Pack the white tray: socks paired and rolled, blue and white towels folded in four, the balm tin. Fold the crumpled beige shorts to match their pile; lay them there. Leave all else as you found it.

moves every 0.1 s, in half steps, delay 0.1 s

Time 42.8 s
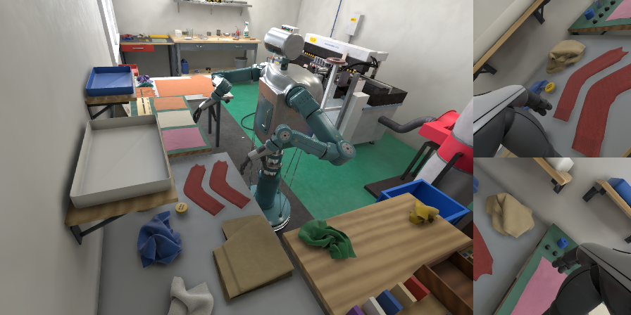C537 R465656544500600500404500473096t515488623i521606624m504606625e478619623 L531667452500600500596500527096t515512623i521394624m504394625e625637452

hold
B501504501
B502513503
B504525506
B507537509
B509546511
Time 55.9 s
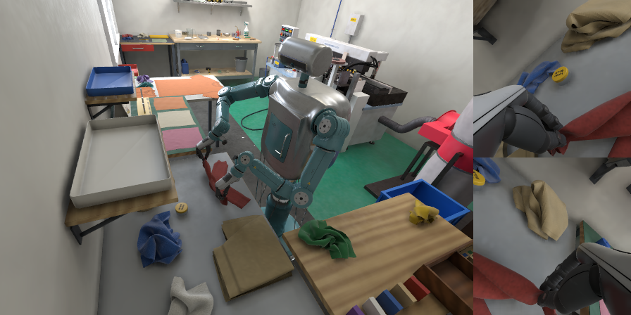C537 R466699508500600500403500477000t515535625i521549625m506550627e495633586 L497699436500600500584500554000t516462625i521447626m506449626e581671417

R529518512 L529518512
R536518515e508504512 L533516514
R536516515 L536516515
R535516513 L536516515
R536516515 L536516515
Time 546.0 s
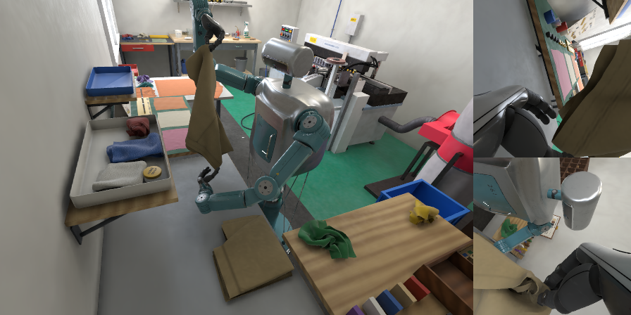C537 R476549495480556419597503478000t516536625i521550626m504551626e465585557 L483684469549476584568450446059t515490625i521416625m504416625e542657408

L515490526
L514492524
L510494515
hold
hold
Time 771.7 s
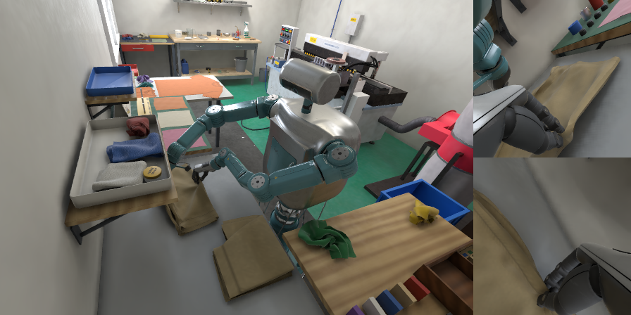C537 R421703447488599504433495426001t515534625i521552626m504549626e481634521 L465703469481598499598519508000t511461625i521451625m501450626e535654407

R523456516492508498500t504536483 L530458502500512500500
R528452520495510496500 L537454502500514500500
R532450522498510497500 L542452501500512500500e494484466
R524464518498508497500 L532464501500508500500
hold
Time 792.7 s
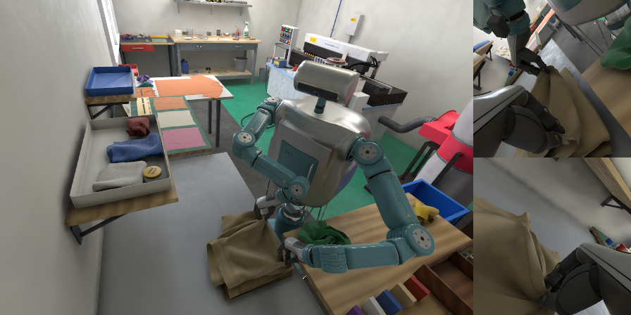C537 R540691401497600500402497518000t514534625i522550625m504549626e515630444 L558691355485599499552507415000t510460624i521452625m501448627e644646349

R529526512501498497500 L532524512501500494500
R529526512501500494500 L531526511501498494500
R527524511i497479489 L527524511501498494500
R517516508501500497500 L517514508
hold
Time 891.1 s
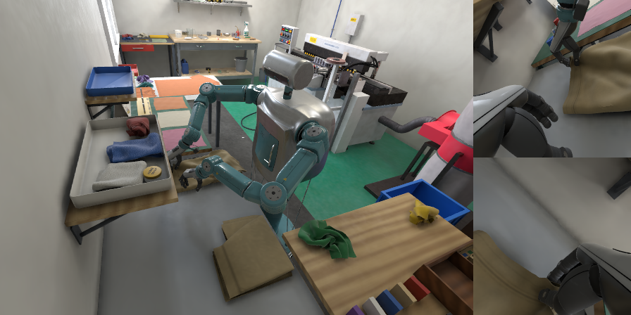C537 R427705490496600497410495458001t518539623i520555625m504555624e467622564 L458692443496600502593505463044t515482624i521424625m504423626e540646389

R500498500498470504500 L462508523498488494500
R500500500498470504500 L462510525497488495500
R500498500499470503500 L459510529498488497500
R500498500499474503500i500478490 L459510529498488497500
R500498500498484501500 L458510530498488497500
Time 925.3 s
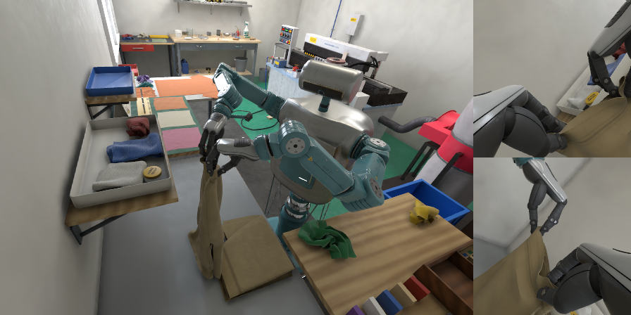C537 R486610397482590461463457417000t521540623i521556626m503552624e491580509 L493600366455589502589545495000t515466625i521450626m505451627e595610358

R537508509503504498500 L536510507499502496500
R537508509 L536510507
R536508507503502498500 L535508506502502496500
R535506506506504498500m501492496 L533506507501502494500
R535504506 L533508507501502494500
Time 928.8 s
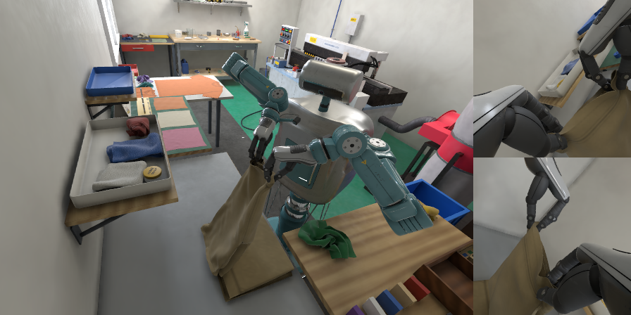C537 R525614403485596475451470418000t521540624i522556626m503551624e503566496 L532606371469595503594531491000t516466625i521450626m505451626e622614347

R539498505503500498500e523482487 L539500505499500496500
R538498503503502498500 L537500505501500494500
R535498503503502498500 L534498504501500494500
R531498503503502498500t499530485 L531498503499502496500
R527498504503500498500 L527500501
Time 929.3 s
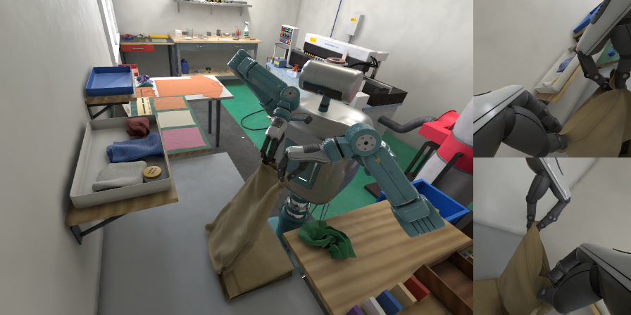C537 R536614404486597478449474418000t521540624i522556626m503551624e510561491 L543606372473596503596528491000t516466625i521450626m505451626e630614346

R521500503503500498500 L521500503501500497500
R513500501 L513498501
hold
hold
hold
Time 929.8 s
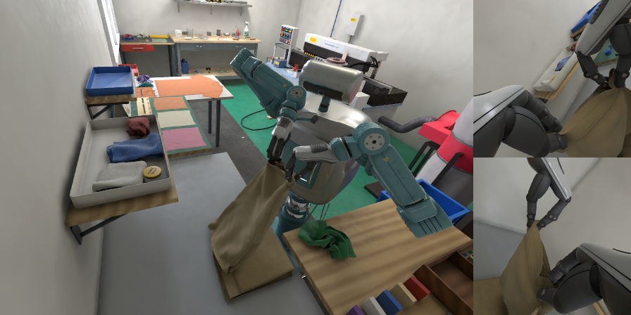C537 R540614405487597480449476418000t521540624i522556626m503551624e511561490 L547606372474596503596526490000t516466625i521450626m505451626e632614346

hold
hold
hold
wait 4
R507498500502498499500 L509500499499500498500
R516498499502496499500 L517500501499502496500
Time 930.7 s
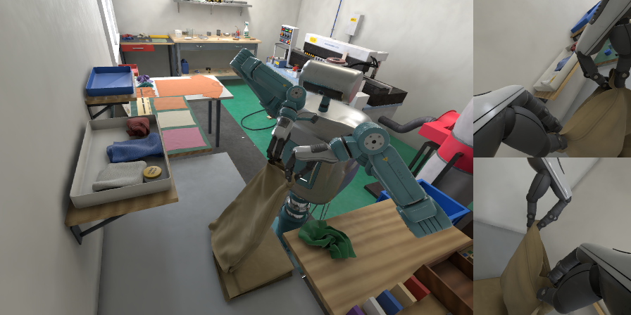C537 R541614405488597480449476417000t521540624i522556626m503551624e511561490 L547607372474597503596526490000t516466625i521450626m505451626e632614346

R523498499503494498500 L526500500499502496500
R528500498504494499500 L529500497499502496500
R531500499506492498500 L532500498500502493500
R532498498505492497500 L532500498499502491500
R535498498505492497500 L533500500500502493500
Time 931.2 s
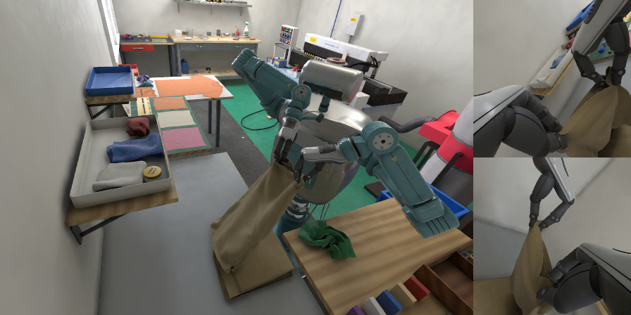C537 R548614404491598483454480413000t521540624i522556626m503551624e513560487 L555607372480598502597521488000t516466625i521450626m505452626e637613346

R535500498505490497500 L535502498500502493500
R532500498505490497500 L534502497500502493500
R528500498505492497500 L529500497498502494500
R523498499503494498500e512494492 L525500498498502494500
R519498500503496498500 L519500500
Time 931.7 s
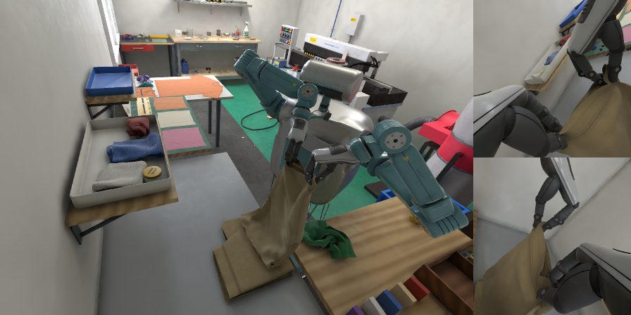C537 R556614404494599486460485409000t521540624i522556626m503550623e516560484 L563607371485599502598515487000t516466625i521450626m505452626e643612347

R512500499 L512500499501500497500
hold
hold
hold
hold
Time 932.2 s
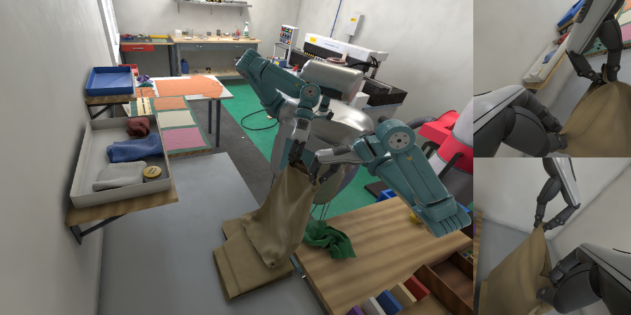C537 R558614404495599487461486409000t521540624i522556626m503550623e516560483 L565608371486599502598514487000t516466625i521450626m505452626e644612347

hold
hold
hold
hold
hold
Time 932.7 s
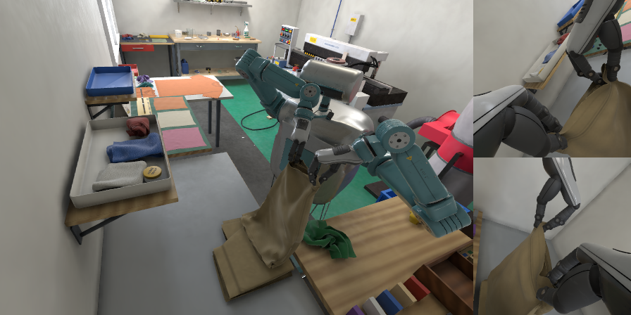C537 R558614404495599487461486409000t521540624i522556626m503550623e516560483 L565608371486599502598514487000t516466625i521450626m505452626e643612347

hold
hold
hold
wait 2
R487484499497498502500 L487480499501498504500
R474468498493498504500 L474462498501498509500
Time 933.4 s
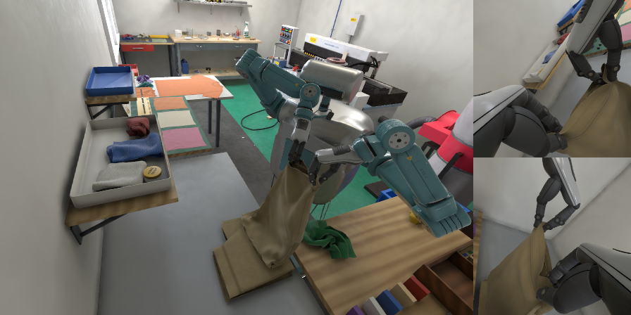C537 R557613404494599486462485409000t521540624i522556626m503550623e516560484 L564606371485599502598515487000t516466625i521450626m505452626e642612347

R468462499491498504500 L470456498502498511500
R468464499492498503500 L470458498502496511500
R469468497493498504500 L469460497501496512500
R469470497492500506500 L469462497499496510500
R466472496491500504500 L468466495501496509500
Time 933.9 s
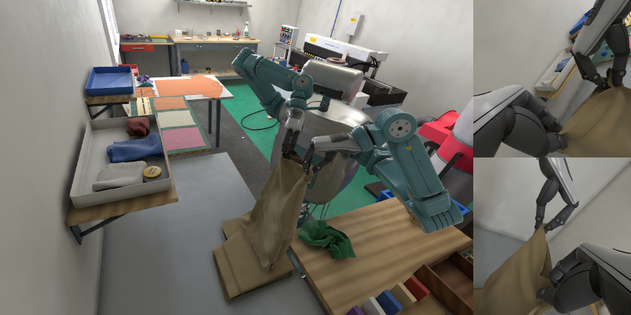C537 R548603403491597478463477410000t521540624i522556626m503550623e512560490 L555595370475597502596525490000t516466625i521450626m505451626e634608347

R465474497492498503500 L467468498502496511500
R463478498492498503500e485504524 L465472497502498511500
R462478497492498503500 L465474497501498509500
R460478498492500503500 L465474497500498507500
R460480498494500502500 L462474497500496507500
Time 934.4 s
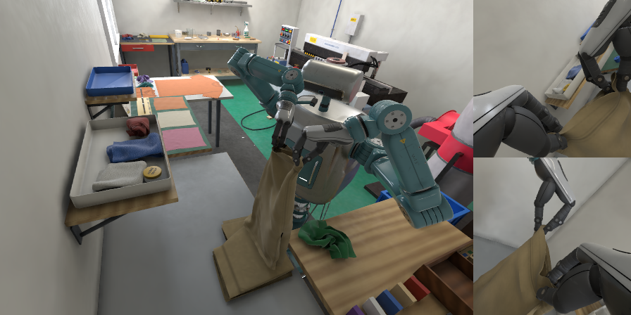C537 R538597401489595471465469412000t521540624i522556626m503550623e507562496 L545588370468595503594532493000t516466625i521450626m505451626e626605347

R457482497495498503500 L460476498500496507500
R457482497493498504500 L460478498500498507500
R457482497492498503500 L460480498500498507500
R457484497492498503500 L463480498501498509500
R457488497494498502500 L463482498501498509500
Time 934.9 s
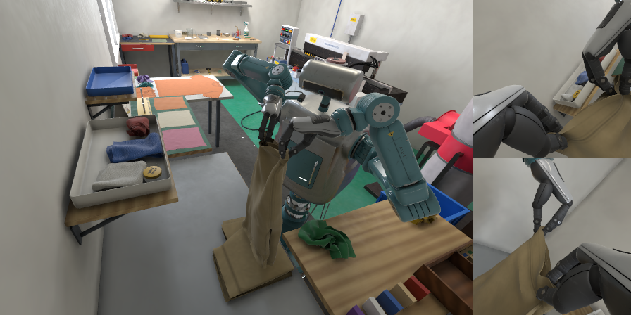C537 R526592400487593465467463413000t521540624i522556626m503550623e502566501 L535582369462592502592538495000t516466625i521450626m505451626e618602349

R459490496494498502500e488510518 L462486497500498507500
R459492496493500504500 L462490497500496507500
R460494498493500504500 L465494497500496507500
R463498498 L466498499500498507500
R463500498496500501500 L466500499
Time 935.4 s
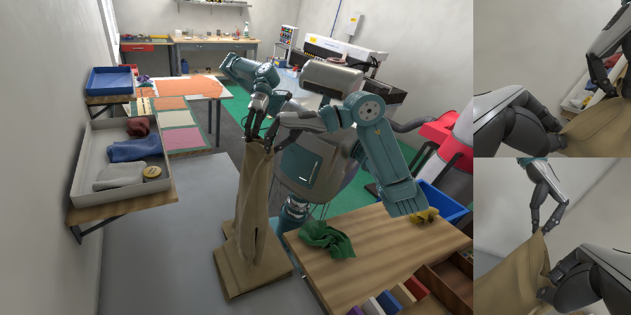C537 R516591399485591460469458415000t521540624i522556626m503550623e498569505 L524580368456590501590544497000t516466625i521450626m505451626e612601351

R465500497 L466500496499498503500
R465500497 L467498498499496503500
R465498497498500501500 L467498498501498504500
R465500497 L467498498501498504500e486492507
R466500496498500501500 L467500498
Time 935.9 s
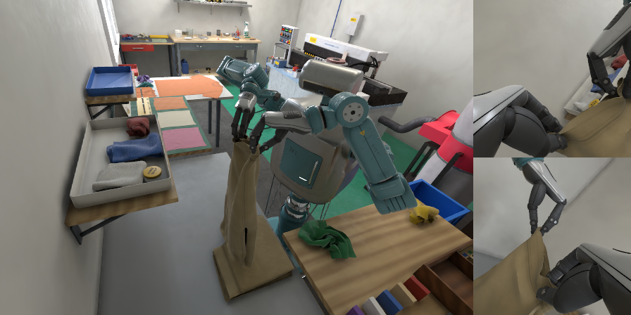C537 R506591398485590459469456416000t521540624i522556626m503550623e495573506 L515580367454589501589546499000t516466625i521450626m505451626e607600353

R467500498498500501500 L469498497499498503500
R467500498 L469498497501498504500
R467500498498500501500 L470500498501498504500
R467500498497500502500 L470500498499496503500
R467500498e496506508 L470500498499496503500
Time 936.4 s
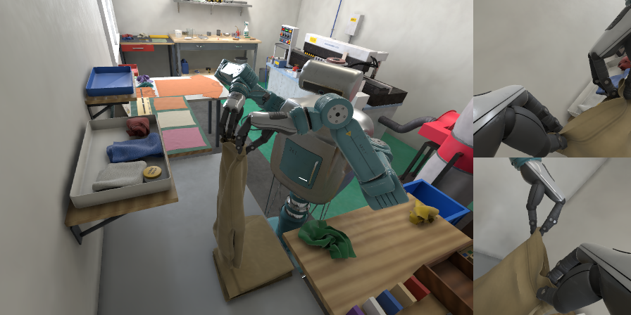C537 R497591397484589457470454416000t521540624i522556626m503550623e493576507 L507580366452588500588548501000t516466625i521450626m505451627e602600356

R470500498498500501500e496506505 L470498498
R470498498497500499500e495508503 L472498497501498504500
R470498498e495508503 L472498497
R470500498498500501500 L472500497499498503500
R472500497497500502500 L472500497499498503500
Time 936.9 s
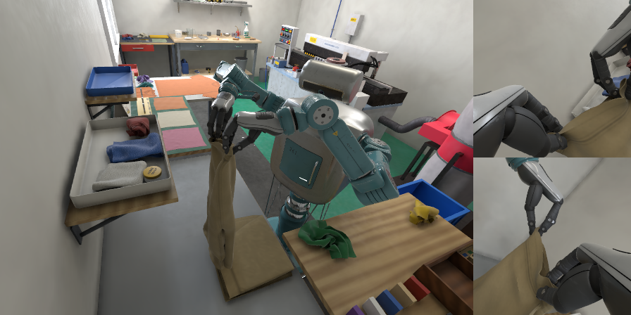C537 R489591396484588455470453417000t521540624i522556626m503550623e492578508 L498580365450586499586550502000t516466625i521450626m505451627e597599359

R474500498 L474500498499498503500
R484500498 L484500498
hold
hold
hold
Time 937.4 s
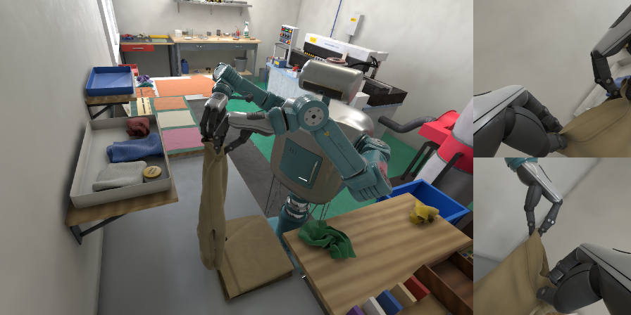C537 R485591396483587454470452418000t521540624i522556626m503550623e491579508 L495580365449586498586551503000t516466625i521450626m505451627e595598361

hold
hold
hold
hold
hold
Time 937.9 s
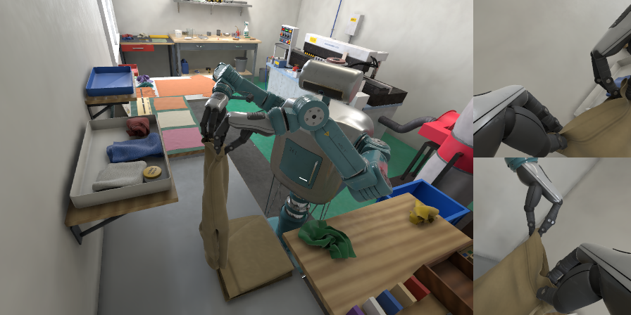C537 R485591396483587454470452418000t521540624i522556626m503550623e491579508 L495580365449586498586551503000t516466625i521450626m505451627e595598361

hold
hold
hold
hold
hold
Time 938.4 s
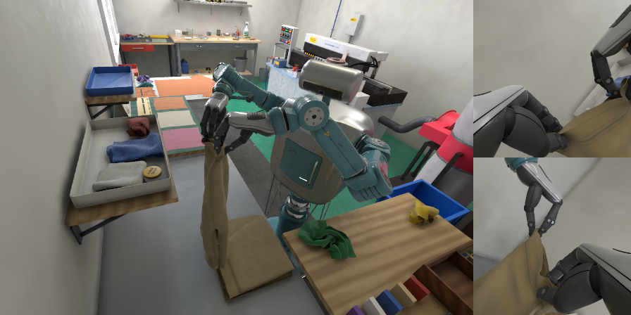C537 R485591396483587454470451418000t521540624i522556626m503550623e491579508 L495580365449586498586551503000t516466625i521450626m505451627e595598361

hold
hold
hold
hold
hold
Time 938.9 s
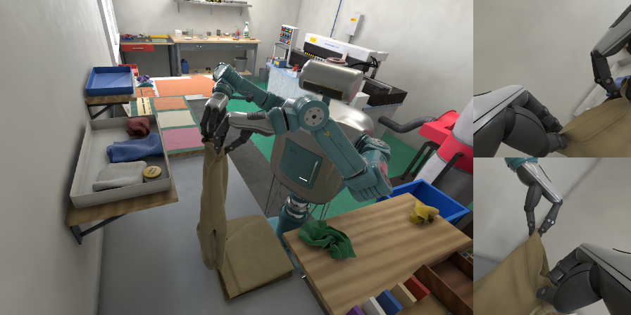C537 R485591396483587454470452418000t521540624i522556626m503550623e491579508 L495580365449586498586551503000t516466625i521450626m505451627e595598361

hold
hold
hold
hold
hold
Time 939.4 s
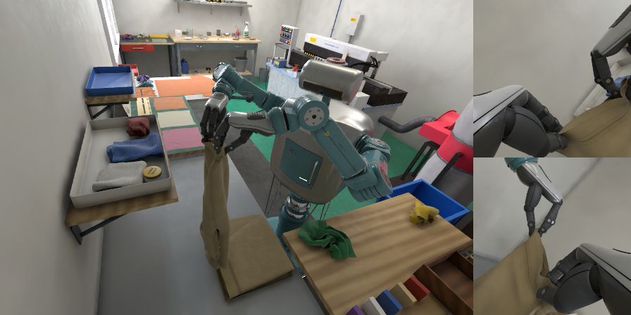C537 R485591396483587454470452418000t521540624i522556626m503550623e491579508 L495580365449586498586551503000t516466625i521450626m505451627e595598361

hold
hold
hold
hold
hold
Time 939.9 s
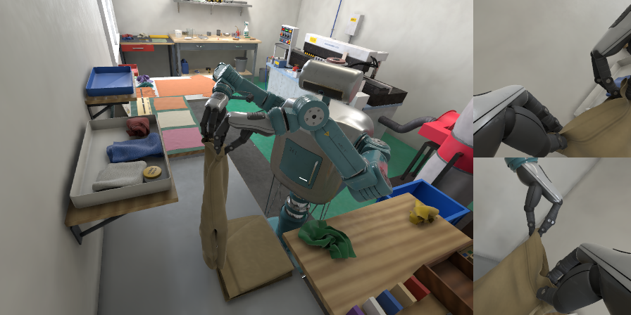C537 R485591396483587454470452418000t521540624i522556626m503550623e491579508 L495580365449586498586551503000t516466625i521450626m505451627e595598361

hold
hold
hold
hold
hold
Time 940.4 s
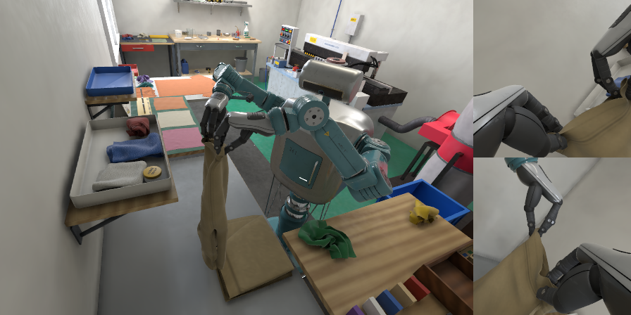C537 R485591396483587454470452418000t521540624i522556626m503550623e491579508 L495580365449586498586551503000t516466625i521450626m505451627e595598361

hold
hold
hold
hold
hold
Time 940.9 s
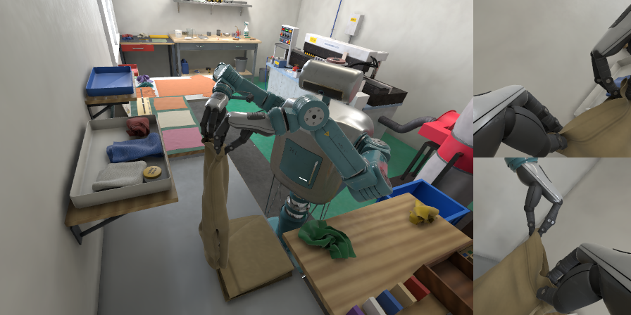C537 R485591396483587454470452418000t521540624i522556626m503550623e491579508 L495580365449586498586551503000t516466625i521450626m505451627e595598361

hold
hold
hold
hold
hold
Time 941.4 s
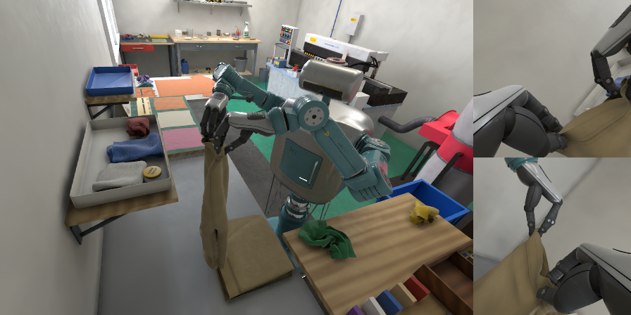C537 R485591396483587454470452418000t521540624i522556626m503550623e491579508 L495580365449586498586551503000t516466625i521450626m505451627e595598361

hold
hold
hold
hold
hold
